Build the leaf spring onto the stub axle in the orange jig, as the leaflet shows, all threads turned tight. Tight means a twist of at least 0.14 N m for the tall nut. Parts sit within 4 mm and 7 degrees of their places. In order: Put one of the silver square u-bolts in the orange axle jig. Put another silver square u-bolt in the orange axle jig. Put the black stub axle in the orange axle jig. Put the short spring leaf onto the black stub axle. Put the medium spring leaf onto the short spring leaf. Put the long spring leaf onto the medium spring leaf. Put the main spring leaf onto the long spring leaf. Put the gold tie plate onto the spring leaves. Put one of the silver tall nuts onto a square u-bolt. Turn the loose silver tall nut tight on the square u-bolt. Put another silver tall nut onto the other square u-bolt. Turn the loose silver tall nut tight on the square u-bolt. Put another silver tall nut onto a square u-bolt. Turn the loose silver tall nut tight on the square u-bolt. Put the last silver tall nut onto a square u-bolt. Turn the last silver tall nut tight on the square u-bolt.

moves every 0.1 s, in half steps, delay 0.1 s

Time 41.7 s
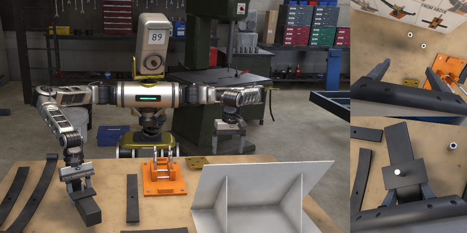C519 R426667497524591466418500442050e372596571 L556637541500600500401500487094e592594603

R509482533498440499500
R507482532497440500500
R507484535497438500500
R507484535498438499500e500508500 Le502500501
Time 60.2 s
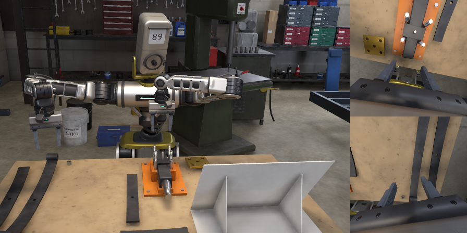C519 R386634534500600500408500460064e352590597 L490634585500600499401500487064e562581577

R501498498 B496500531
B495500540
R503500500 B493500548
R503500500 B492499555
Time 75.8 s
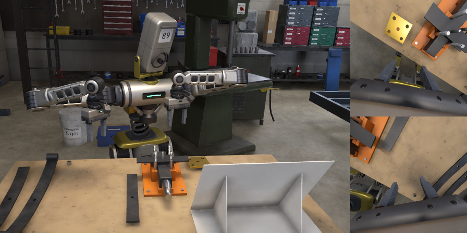C519 R426634559500600500443499418058e361602578 L507634606500600499412500452064e577581624

hold
R518514484500510500508 L527500499
R537530465500522500500 L558500499
R559546448500534500500 L591502497
R571554437500542500500 L610502496
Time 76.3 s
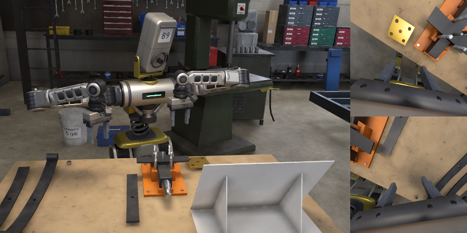C519 R429637555499600500437500422066e363601575 L512634606500600499412500452064e581583628

R577562429500548500500 L622500495e558534605
R581564424498550499500 L626500496
R581566424498550499500 L626500496
R581566424498548499500e584506445 L628502497
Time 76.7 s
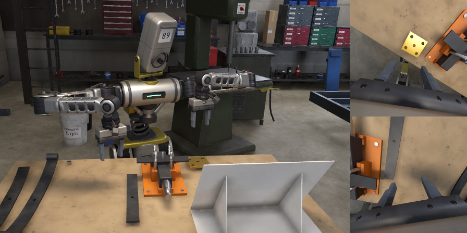C519 R445649541499600501415500447066e377601561 L537634605500600499412499452064e593591649

R579564428498546499500 L628502497501500498500
R571560434497542497500 L626502496
R552554453498532499500 L622502495
R531542469498520499500 L612506494e502510538
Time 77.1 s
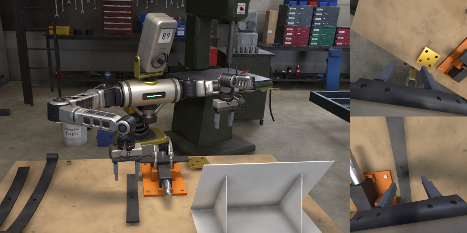C519 R462663526500600501403500478066e394604551 L564634604500600500412500452064e596598666

R516524484498510499500 L586512496e501506527
L557516498e500504516
L527512499
L510504498
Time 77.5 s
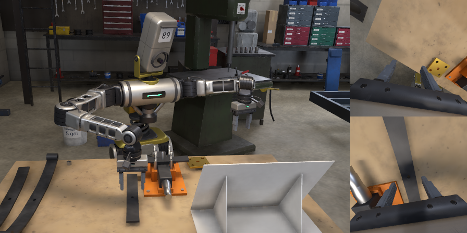C519 R466669522500600501401500487066e400606549 L583637604500600500412500452064e597600672

hold
hold
R500526500500500500492 L498500499
R499550502
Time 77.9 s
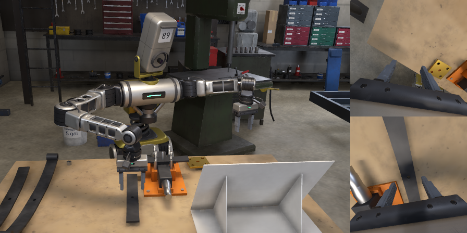C519 R466669522500600500401500487065e400606549 L584637604500600500412500452064e597600672

R499556502
R502542501
R502524501
hold
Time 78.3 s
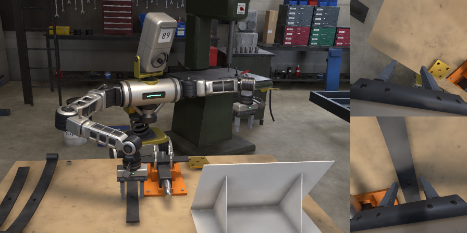C519 R466679522500600500401500487058e400610549 L584637603500600500412500452064e597600672

hold
R499500502499500502460
R500500500499500502460
R500500500500500500460
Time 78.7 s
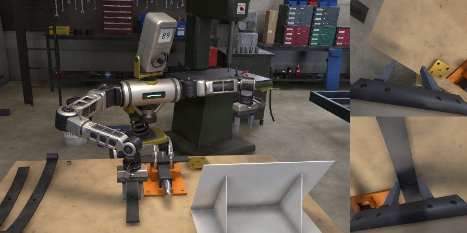C519 R466680522500600500401500487044e401610549 L584637603500600500412500452064e597600672

R500500500500500500490
R500500500500500500490
R500500500500500500490
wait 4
R483480499500498500500
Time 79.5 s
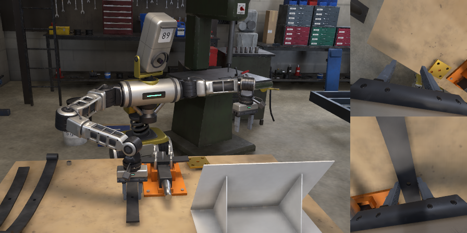C519 R466680522500600500401500487044e400610549 L584637603500600500412500452064e597600672

R466458500500494500500
R462422508498484499500
R471394523498470499500
R501388540500452500500
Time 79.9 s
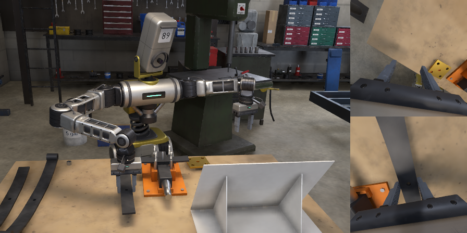C519 R459669523500600500402500478044e395607551 L584637603500600500412500452064e597600672

R531394557500438500500
R554404566500430500500
R563408568500430500500e544456487
R567412569500430500500e556454486
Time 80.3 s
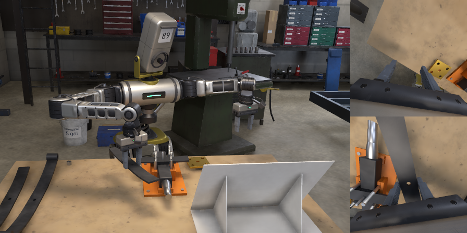C519 R466649535500600500422500437044e394600551 L584637603500600500412500452064e597600672

R567412569500428500500e561456489
R566414571500428500500e567458491
R566418571500430500500e572458495
R569438570500430500500e575466497
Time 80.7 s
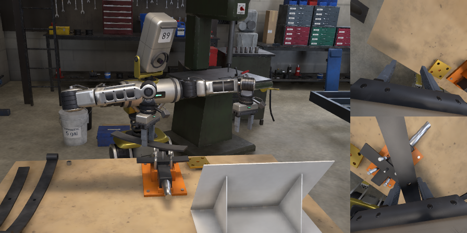C519 R480631550499600500465500406044e408591549 L584637603500600500412500452064e597600672

R566472568500432500500e572484498
R549528551501448498500e551510495
R528574531501468498500
R513582513500486500500
